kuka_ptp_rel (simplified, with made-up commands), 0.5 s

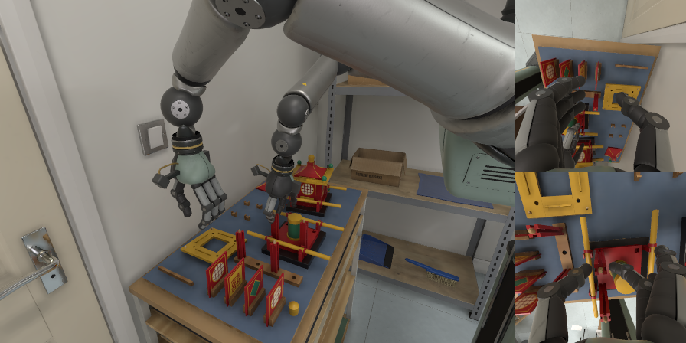R joints 104 -5 -114 91 -67 3 -83, 498 75 136, 17 -4 -98, -2 -100 3, 25, tips 0 -22 144, 23 84 143, 0 21 146, -23 83 142. L joints 126 39 -133 94 -69 25 -40, 569 308 249, 0 0 -100, 100 0 0, 45, tips 0 32 145, 23 -30 147, 0 -30 147, -23 -30 147. Torso joints 790. Base. Camera 188 670 556, 48 -79 -39, -86 -51 -5

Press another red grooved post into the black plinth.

R: PTP_REL {A1 1.91, A2 1.68, A3 5.25, A4 0.45, A5 -1.12, A6 4.35, A7 26.77}
R: GRIP(44.9)
R: SET_thumb({thumb_x 0.0, thumb_y -4.6, thumb_z 0.3})
R: SET_index({index_x 0.0, index_y 9.0, index_z -7.9})
R: SET_middle({middle_x 0.0, middle_y 3.7, middle_z 0.3})
R: SET_ring({ring_x 0.0, ring_y 11.8, ring_z -8.6})
L: PTP_REL {A1 -0.06, A2 -0.01, A3 -0.02, A4 -0.06, A5 0.04, A6 -0.01, A7 -0.04}
L: GRIP(45.4)
